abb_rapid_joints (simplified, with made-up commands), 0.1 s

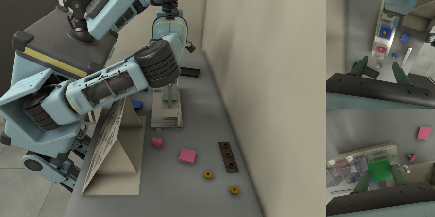R joints 140 1 -93 90 -68 87 -93, 417 79 220, 1 1 -100, 1 -100 -1, 57. L joints 150 52 -89 110 118 -106 -27, 418 251 322, 1 -1 -100, -100 -1 -1, 68. Torso joints 394. Base. Camera 389 -760 690, 0 80 -60, 100 0 0
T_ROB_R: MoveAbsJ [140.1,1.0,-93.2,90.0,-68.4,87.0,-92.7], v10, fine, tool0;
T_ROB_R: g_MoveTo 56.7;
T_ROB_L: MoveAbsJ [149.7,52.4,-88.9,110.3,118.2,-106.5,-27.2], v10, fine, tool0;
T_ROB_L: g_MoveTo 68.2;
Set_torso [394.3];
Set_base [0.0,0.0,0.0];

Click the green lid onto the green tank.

T_ROB_R: MoveAbsJ [140.1,0.9,-93.0,89.6,-67.9,87.5,-93.0], v20, fine, tool0;
T_ROB_R: g_MoveTo 46.5;
T_ROB_L: MoveAbsJ [149.7,52.4,-88.9,110.4,118.2,-106.4,-27.1], v10, fine, tool0;
Set_base [-0.2,0.1,0.0];
